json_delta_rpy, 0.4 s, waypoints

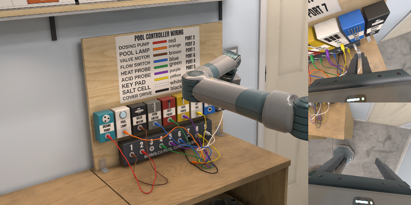R 424 -379 560, 0 0 -100, 0 -100 0, 128. L 747 1 210, 40 -9 -91, -20 -98 0, 14. Base. Camera -643 1184 783, 82 -49 -29, -53 -85 -5

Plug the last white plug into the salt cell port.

{"right": {"position": {"x": 0.0, "y": 0.1, "z": 0.0}, "rotation": {"roll": 0.1, "pitch": 0.0, "yaw": 0.0}}, "left": {"position": {"x": 46.1, "y": -16.3, "z": -29.2}, "rotation": {"roll": 0.2, "pitch": -0.8, "yaw": 11.6}, "grip": 0.00}}
